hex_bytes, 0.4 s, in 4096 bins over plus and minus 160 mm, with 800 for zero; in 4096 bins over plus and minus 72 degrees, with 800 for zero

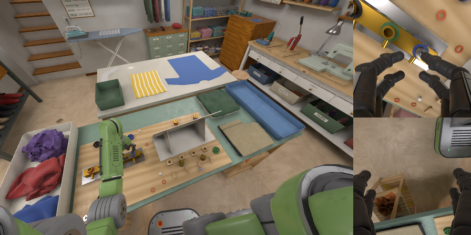R 486 670 47, 0 100 0, -99 0 -10, 126, tips 18 -74 147, 18 74 147, -18 74 147, -18 -74 147. L -288 708 329, 0 100 0, 56 0 83, 25, tips 18 21 147, 18 -21 147, -18 -20 147, -18 20 146. Base. Camera 828, 0 76 65, 100 0 0

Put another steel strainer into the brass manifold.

800800800800800800000800800800800800800800800800800800800A334557017FC7FE791CC6800800800800800800800800800800800800800800800
